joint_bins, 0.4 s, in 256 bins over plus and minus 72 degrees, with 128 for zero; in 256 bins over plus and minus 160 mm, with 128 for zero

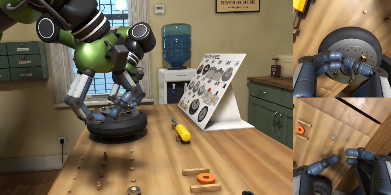R joints 33 -3 107 36 -86 119, 445 -382 169, 0 0 -100, -85 -52 0, 16, tips 0 -17 130, 12 16 131, -12 16 131. L joints -25 21 67 33 -111 60, 482 -25 107, 0 1 -100, -87 -49 0, 1, tips 0 10 128, 12 -8 129, -12 -8 129. Torso joints 837. Base. Camera 486 -800 284, 7 98 -18, 100 -8 -4

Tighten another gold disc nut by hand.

128 128 128 128 128 128 33 128 128 128 128 128 128 128 128 128 129 112 150 131 174 195 21 128 129 128 128 127 129 128 127 128 128 128 128 128
